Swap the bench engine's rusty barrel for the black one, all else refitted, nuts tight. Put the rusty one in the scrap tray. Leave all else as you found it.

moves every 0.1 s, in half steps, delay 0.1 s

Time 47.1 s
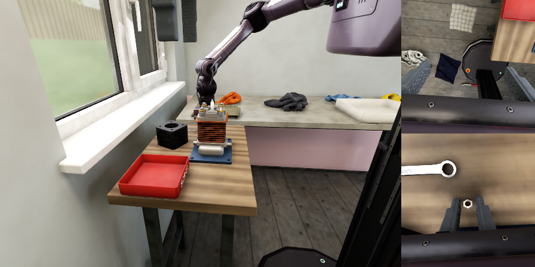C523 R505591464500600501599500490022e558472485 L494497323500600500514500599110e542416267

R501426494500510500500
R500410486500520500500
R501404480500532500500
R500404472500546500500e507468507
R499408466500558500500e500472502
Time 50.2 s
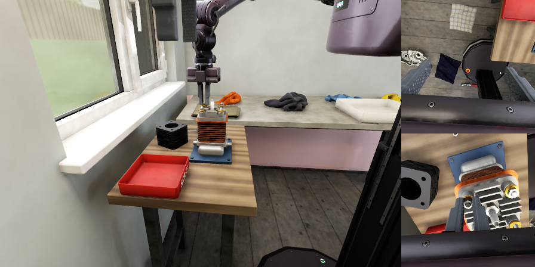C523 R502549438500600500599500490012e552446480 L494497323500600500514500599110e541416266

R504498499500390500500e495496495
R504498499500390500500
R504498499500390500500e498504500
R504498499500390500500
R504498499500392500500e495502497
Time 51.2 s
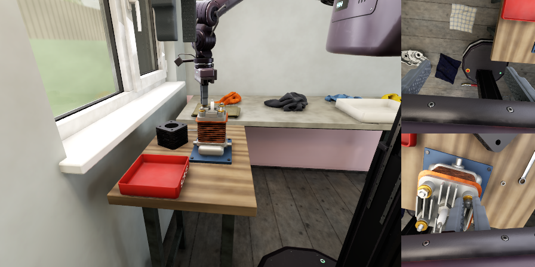C523 R502549438500600500459500591012e552445480 L494497323500600500514500599110e542416266

R504498499500390500500
R504498499500390500500
R504498499500392500500e498506500
R504498499500390500500
R504498499500398500510
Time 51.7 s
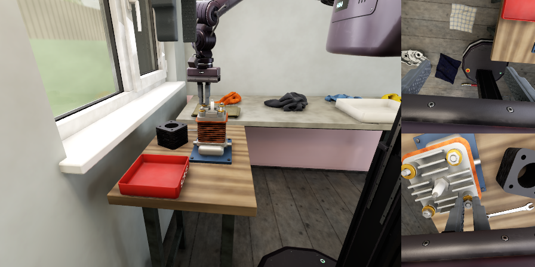C523 R502549438500600500401500510012e552445480 L494497323500600500514500599110e542416266

R504498499500436500508
hold
hold
hold
hold
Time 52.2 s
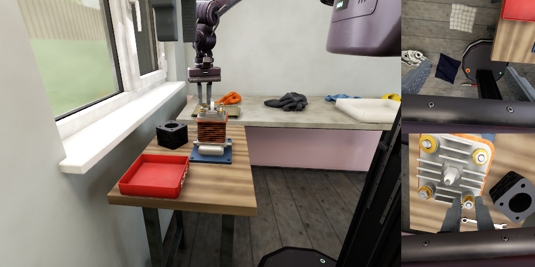C523 R502549437500600500402500482020e552444479 L494497323500600500514500599110e542416266

R500498500500508500500
R500498500500548500500
R502498500500592500500
R502500502500612500500
R502498502500614502500e501516504
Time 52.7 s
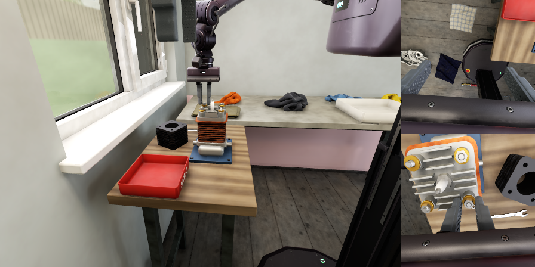C523 R502549438500600500408500539020e553447481 L494497323500600500514500599110e542416266

R504498499500614500500
R502498498500614500500
R502500500500614500500
R502500500500614500500e498514500
R502498500500614500500
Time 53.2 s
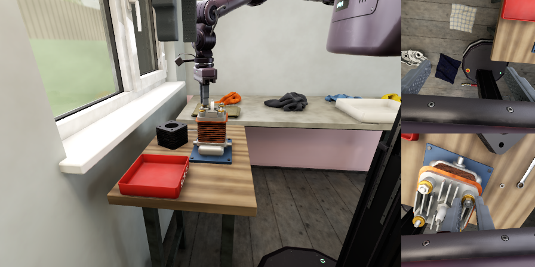C523 R502549438500600500492500600020e554451482 L494497323500600500514500599110e541416266

R502498500500614502500
R502500500500616500500
R504498499500614500500e493500493
R502498500502614500500e493490495
R502498500500614500500
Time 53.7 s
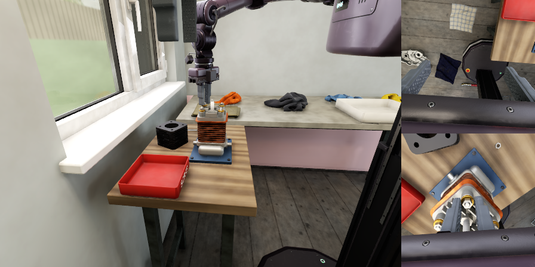C523 R502549438500600500584500554020e554453483 L494497323500600500514500599110e542416266

R502500500500614500500e495498497
R502500500500614500500e495492497
R502498498500614500500
R504498499500614500500e495502497
R502498500500614500500e495494497
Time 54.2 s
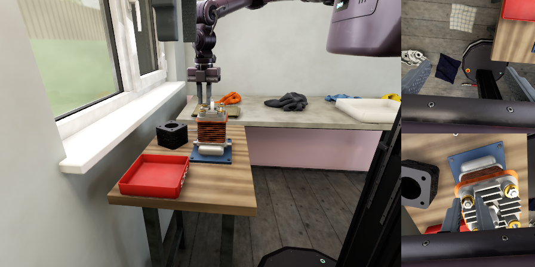C523 R502549438500600500586500450020e554454483 L494497323500600500514500599110e542416266

R502498500500614500500
R502498500500616500500e495504497
R502498500500616500500e495496497
R502498500500614500500
R502500500500606500480e500510502
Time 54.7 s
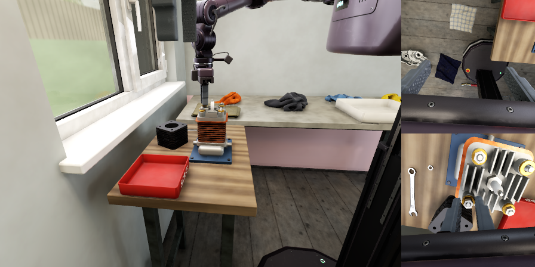C523 R502549438500600500495500400020e554454483 L494497323500600500514500599110e541416266

R504500499500566500500
hold
R502498500500504500500
hold
hold
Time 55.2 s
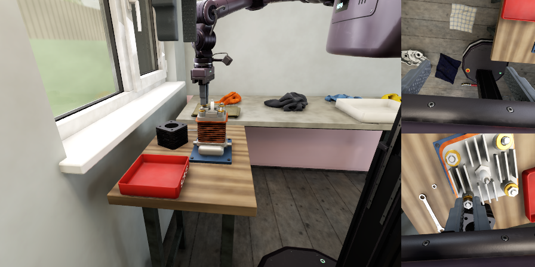C523 R502549438500600500466500406012e554455483 L494497323500600500514500599110e542417266

R502498500500490500500
R502498500500450500500
R502498500500408500500e495486497
R502498500500390500500
R502498500500386500500
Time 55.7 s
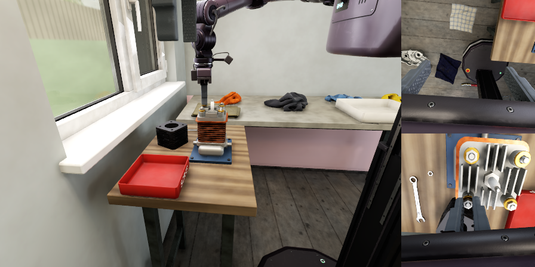C523 R502549438500600500523500403012e554453483 L494497323500600500514500599110e542416267

R502498500500386502500e492480491
R502498500500386502500
R502498500500386500500
R502498500500386500500
R504498499500386500500e492484491
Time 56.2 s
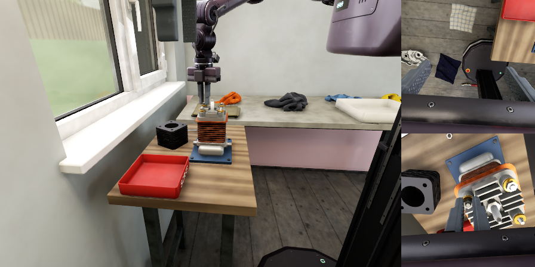C523 R502549438500600500599500486012e553448481 L494497323500600500514500599110e541416266

R504498499500386500500
R504498499500386500500e492478489
R504498499500386500500e495488493
R504498499500386500500
R504498499500386500500e495500497
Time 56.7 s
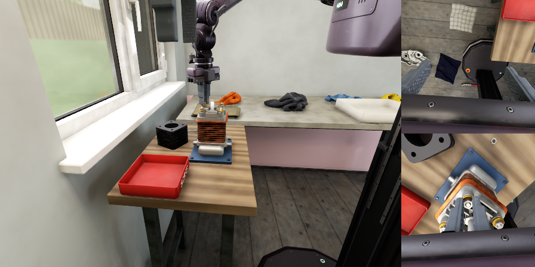C523 R502549438500600500566500575012e552444480 L494497323500600500514500599110e542417266

R504498499500386500500e496508499
R504498499500386500500
R504498499500386500500e498500498
R504498499500384500500
R504498499500384500500e498506500
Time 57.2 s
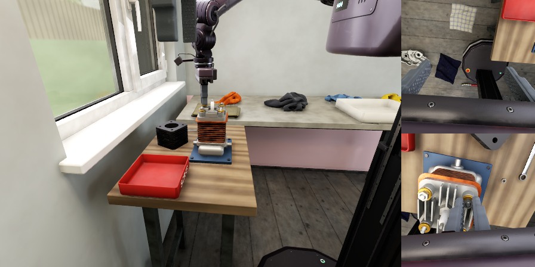C523 R502549438500600500454500589012e552444480 L494497323500600500514500599110e542416266

R504498499500386500500
R504498499500386500500
R504498501500386500500e495504497
R504498501500386500500
R504498501500394500500
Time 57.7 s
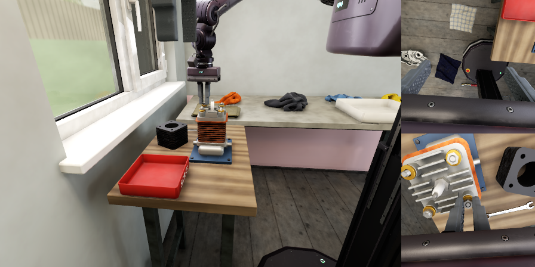C523 R502549437500600500401500511012e552444480 L494497323500600500514500599110e542416266

R504498501500434500500
R504498501500478500500
hold
R504498501500500500500
hold
R504498501500502500510
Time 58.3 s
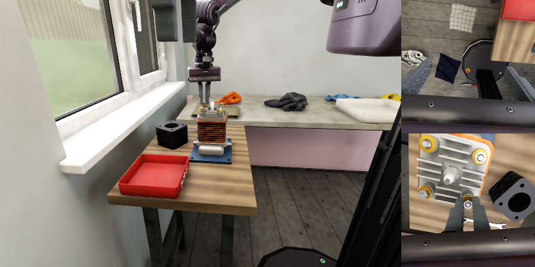C523 R502549437500600500402500482012e552443479 L494497323500600500514500599110e542416266

R504498501500502500508
hold
hold
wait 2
R500498498500508500500
R500500498500548500500
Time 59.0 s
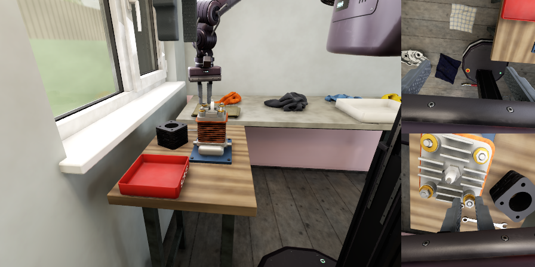C523 R502549438500600500401500489020e552443479 L494497323500600500514500599110e541416266

R502500500500592500500
R502498502500612500500
R502498500500614500500
R502498500500614500500
R502498500500614500500e498512500
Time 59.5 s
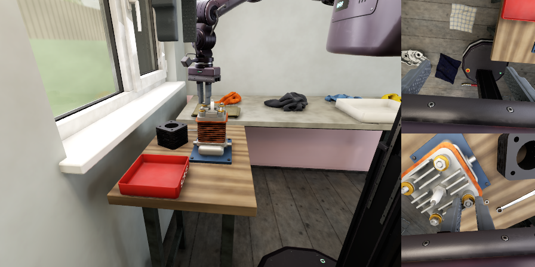C523 R502549438500600500441500581020e553449482 L494497323500600500514500599110e542416266

R502498500500614502500
R502500500500614500500
R504500499500614500500
R502498500500614500500
R502498500500614500500e495510497
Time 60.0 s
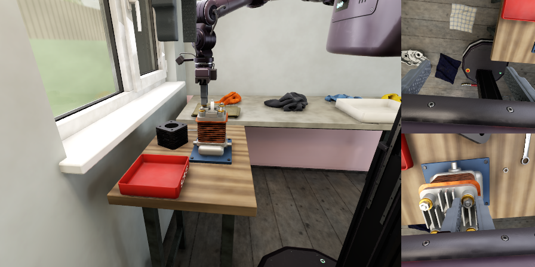C523 R502549438500600500534500594020e554454483 L494497323500600500514500599110e542416266

R502498500500614500500e493492493
R502498498500614500500
R502498498500614500500
R504500499500616500500e495500497
R502500502500616500500e493490493
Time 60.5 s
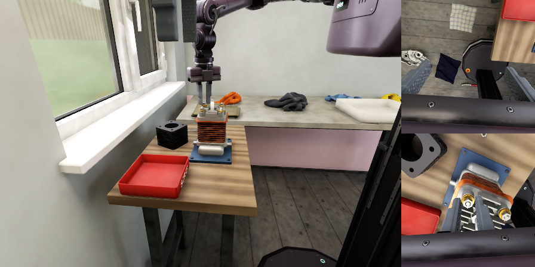C523 R502549438500600500599500513020e554454483 L494497323500600500514500599110e542416266

R502498500500614500500
R502498498500614500500e495498497
R502498500500614500500
R502498500500614500500e495506497
R504500499500614500500e495498497
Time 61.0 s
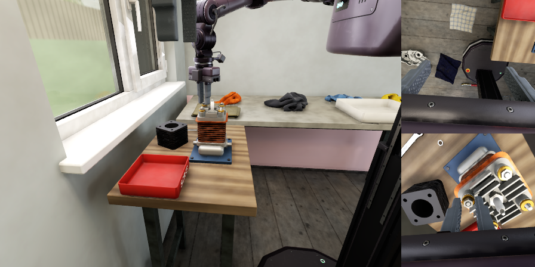C523 R502549438500600500557500418020e554454483 L494497323500600500514500599110e542416266

R502498500500614500500e495494497
R502498500500614500500
R502498500500606500480
R502500500500566500500
R502500500500524500500
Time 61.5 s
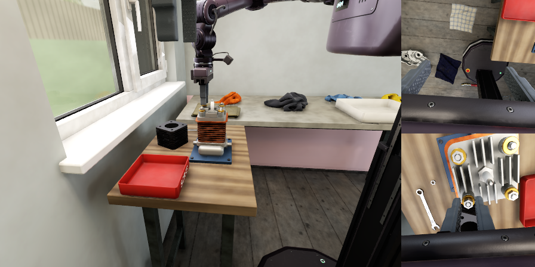C523 R502549438500600500468500405020e554455483 L494497323500600500514500599110e541416266

hold
hold
hold
R504498499500492500500e495492497
R504498499500452500500e493486493
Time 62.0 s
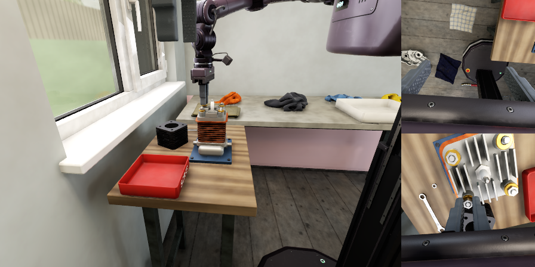C523 R502549438500600500468500405012e554455483 L494497323500600500514500599110e541416266

R504498499500408500500
R504498499500388500500
R504498499500386500500e493484493
R504498499500386500500
R504498499500386500500
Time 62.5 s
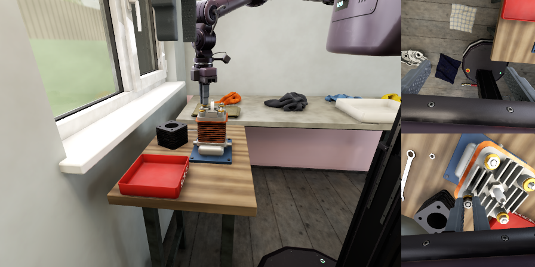C523 R502549438500600500562500422012e554451482 L494497323500600500514500599110e541416266

R504498499500386500500e492482491
R504498499500386500500
R504498499500386500500
R504498499500386500500e490482487
R504498499500384500500
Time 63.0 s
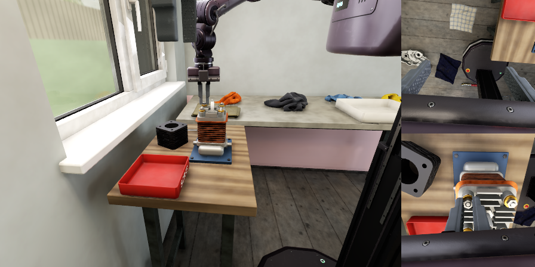C523 R502549438500600500596500529012e553446481 L494497323500600500514500599110e542416266

R504498499500386500500
R504498499500386500500e495500497
R504498499500386500500
R504498499500386500500e495504497
R504498499500386502500
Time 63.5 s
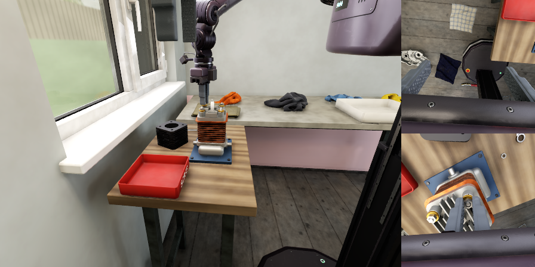C523 R502549438500600500529500596012e552444480 L494497323500600500514500599110e542416266

R504498499500384500500e495504497
R504498499500386500500
R504498499500386500500
R504498499500386500500e498506500
R504498499500386500500
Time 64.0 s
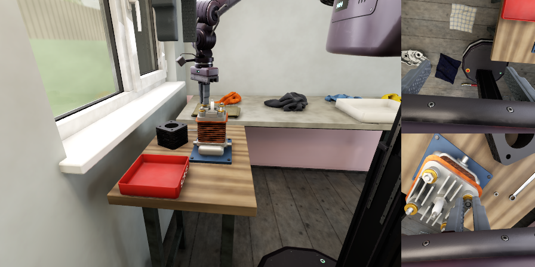C523 R502549438500600500428500570012e553444480 L494497323500600500514500599110e542416266

R504498499500386500500e495502497
R504496499500384500500e495502497
R504496499500394500510
R504498499500434500508
hold
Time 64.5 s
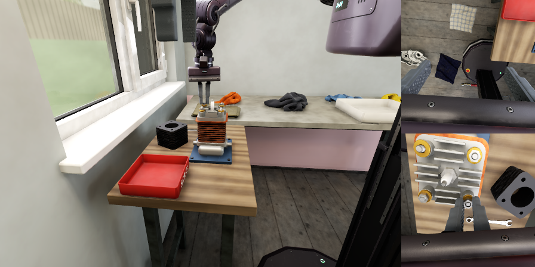C523 R502549438500600500401500483012e552444480 L494497323500600500514500599110e542416266

R504498499500496500500
hold
hold
R500498500500510500500
R500498500500550500500
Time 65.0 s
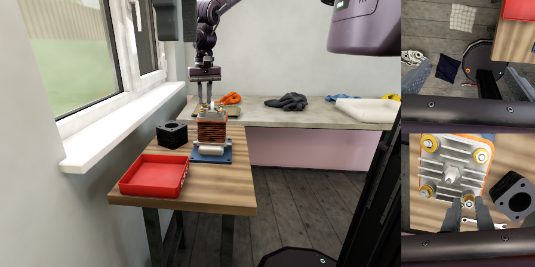C523 R502548438500600500401500484020e552444480 L494497323500600500514500599110e541416266

R502498500500592500500
R504498499500610500500
R502498500500614500500
R502500500500614500500e496514499
R502500500500614500500
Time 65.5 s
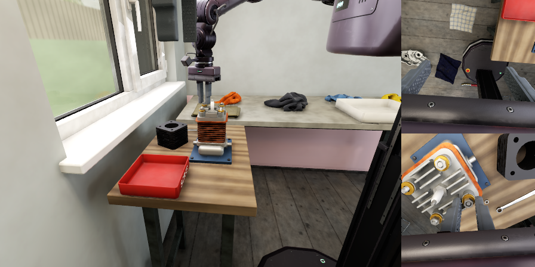C523 R502548438500600500433500574020e553449481 L494497323500600500514500599110e542416266

R502498500500614502500
R502498500500614500500
R502498500500614500500e498512500
R502500500500614500500
R502498500500614500500
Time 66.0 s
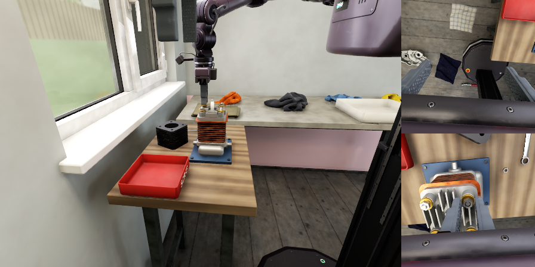C523 R502548438500600500534500594020e554453483 L494497323500600500514500599110e542417266

R504498499500614500500e493498493
R504498499500614500500
R502498500500614500500e495504497
R504500499500616500500e495496497
R502498500500614500500
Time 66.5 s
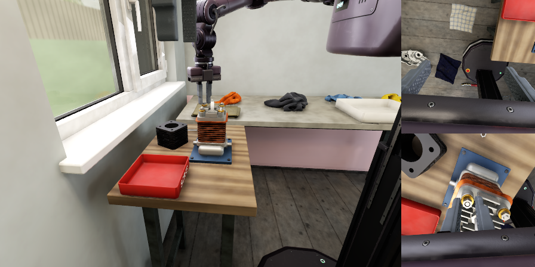C523 R502548438500600500599500512020e554453483 L494497323500600500514500599110e542416266

R502498500500614500500e495508497
R502500500500614500500e495496497
R502498500500614500500
R502498500500614500500e495504497
R502500500500616500500e495494497
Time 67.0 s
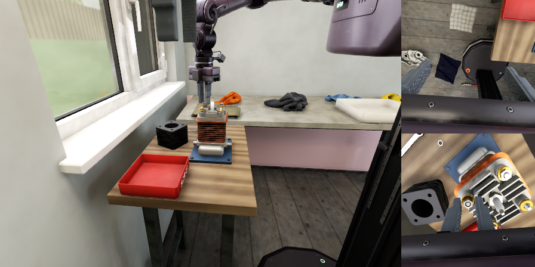C523 R502549438500600500548500412020e554454483 L494497323500600500514500599110e542416266

R502498500500616500500
R502498498500614500500e498506500
R504500499500606500480
R502498500500566500500
hold
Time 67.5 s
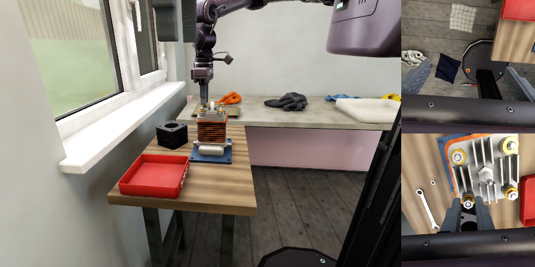C523 R502548438500600500468500405020e554455483 L494497323500600500514500599110e542417266

R502498500500504500500
hold
hold
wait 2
R502498500500450500500
R502498500500402500500e495484497
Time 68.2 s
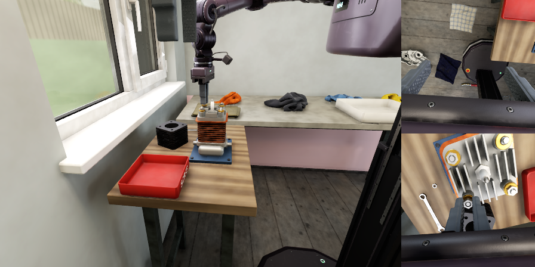C523 R502548438500600500471500404012e554455483 L494497323500600500514500599110e542417266

R502498500500388500500
R502498500500386500500
R502498500500386500500e495482495
R504498499500386500500
R504498499500386500500
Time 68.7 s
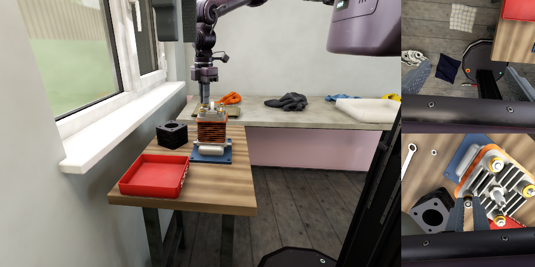C523 R502548438500600500577500437012e554450482 L494497323500600500514500599110e542416266

R504498499500384500500e492482491
R504498499500384500500
R504498499500386500500
R504498499500386500500e492480489
R504498499500386500500
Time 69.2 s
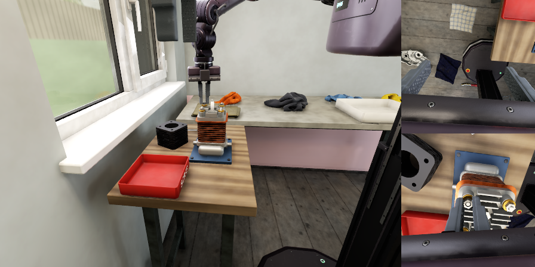C523 R502548438500600500596500530012e553445480 L494497323500600500514500599110e542416266

R504498499500386500500e495498495
R504498499500386500500
R504498499500386500500e498506500
R504498499500386500500
R504498499500386500500e495500497
